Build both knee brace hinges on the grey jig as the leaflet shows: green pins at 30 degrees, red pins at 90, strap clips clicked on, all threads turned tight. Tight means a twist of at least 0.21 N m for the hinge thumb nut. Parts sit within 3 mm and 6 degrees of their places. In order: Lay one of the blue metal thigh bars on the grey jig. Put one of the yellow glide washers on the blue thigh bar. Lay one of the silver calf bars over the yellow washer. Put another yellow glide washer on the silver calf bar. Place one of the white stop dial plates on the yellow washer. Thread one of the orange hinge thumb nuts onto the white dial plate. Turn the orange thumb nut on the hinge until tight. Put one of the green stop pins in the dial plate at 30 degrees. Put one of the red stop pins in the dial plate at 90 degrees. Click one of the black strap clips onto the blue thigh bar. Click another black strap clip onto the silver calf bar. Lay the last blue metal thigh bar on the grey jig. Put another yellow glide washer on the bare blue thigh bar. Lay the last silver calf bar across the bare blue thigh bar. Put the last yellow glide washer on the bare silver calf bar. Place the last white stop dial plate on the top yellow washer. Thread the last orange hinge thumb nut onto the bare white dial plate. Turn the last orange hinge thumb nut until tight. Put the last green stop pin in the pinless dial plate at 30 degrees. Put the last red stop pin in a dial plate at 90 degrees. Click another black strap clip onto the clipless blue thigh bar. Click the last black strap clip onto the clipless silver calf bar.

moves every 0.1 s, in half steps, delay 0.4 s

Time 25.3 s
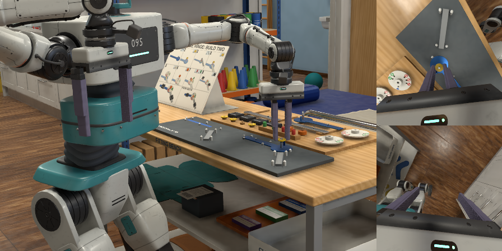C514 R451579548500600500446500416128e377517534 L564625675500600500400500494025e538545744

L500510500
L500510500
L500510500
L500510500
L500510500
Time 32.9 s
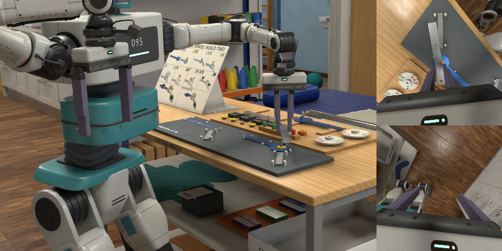C514 R451579548500600500446500416128e377517534 L564618670500600501401500513023e540546740

L495512488500504500500
L497514494
L500514497
hold
L500502500
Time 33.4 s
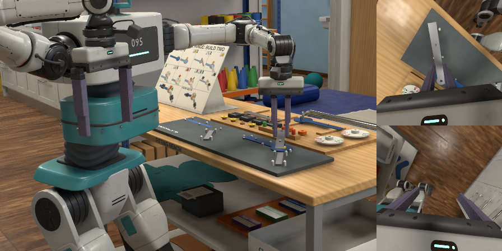C514 R451579548500600500446500416128e377517534 L562620663500600500402500519023e543547735

hold
hold
L500500500
hold
hold
L500502500
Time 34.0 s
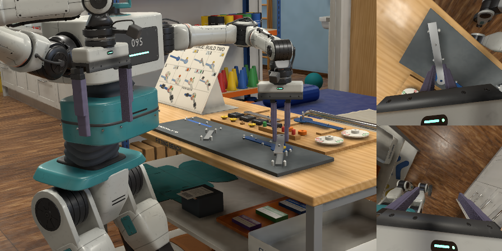C514 R451579548500600500446500416128e377517534 L562622663500600500402500520023e543547735

L500506500
L500510500
L500510500
L500510500
L500510500
L500510500
L500510500
L500512500
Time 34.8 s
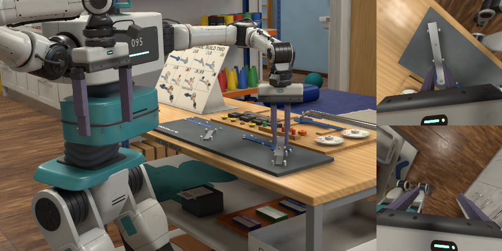C514 R451579548500600500446500416128e377517534 L562624663500600500402500520023e543548735

L500512500
L500510500
L500510500
L500510500
L500510500
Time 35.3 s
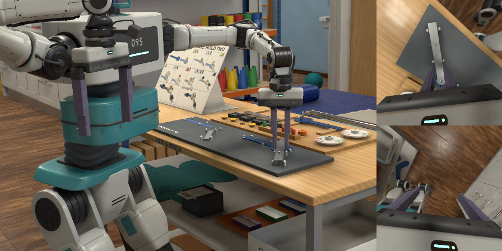C514 R451579548500600500446500416128e377517534 L562628663500600500402500520023e543549735

L500508500500500500510
L500504500500500500507
L500502500
hold
hold
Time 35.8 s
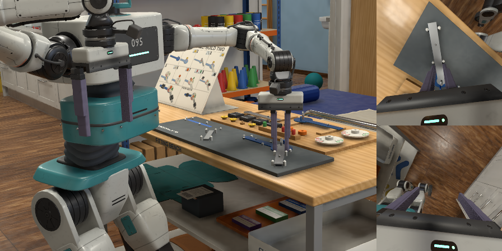C514 R451579548500600500446500416128e377517534 L562630663500600500402500520023e543550734

hold
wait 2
L500488500
L500472500e500484503
L499456501
L498448507500500500508
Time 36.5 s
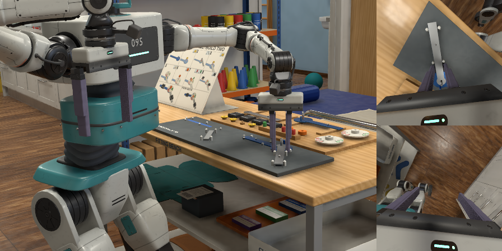C514 R451579548500600500446500416128e377517534 L562630663500600500402500520030e543550734

L495454531500504500500
L491468562500506500500
L488482591500508500500
L484494611500510500500
L482500621501510501500
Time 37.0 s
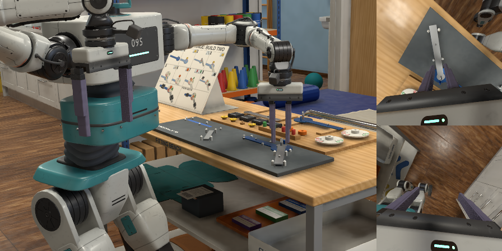C514 R451579548500600500446500416128e377517534 L561620664500600500402500521030e541546738

L483502622501510501500
L483502622501510501500
L482500621501510501500
Re500500500 L482500621501512501500e398508554
L483500622500512500500
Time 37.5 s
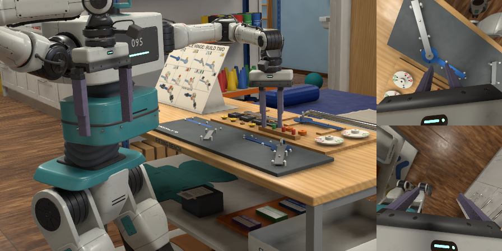C514 R451579549500600500446500416128e377517534 L557617692500600500404500529038e521546762

L484500619501510499500
L483500612503510500500
L487502590501508501500
L492502569501506501500e456506508
L495506548503504500500
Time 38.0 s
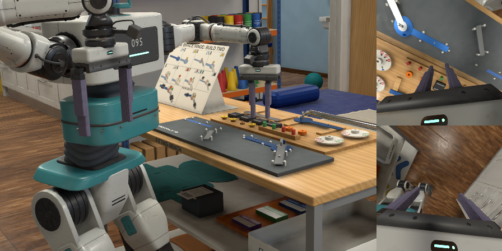C514 R451579549500600500446500416128e377517534 L553617726500600499408501539038e492547776

L495510531
L498514518501502499500
L499516511
L500512506
L500504500
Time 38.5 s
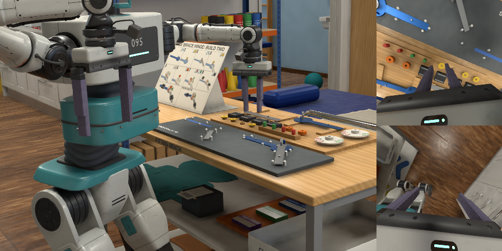C514 R451579549500600500446500416128e377517534 L549618746500600500410500544038e481548778

hold
hold
hold
L500508500
L501520499
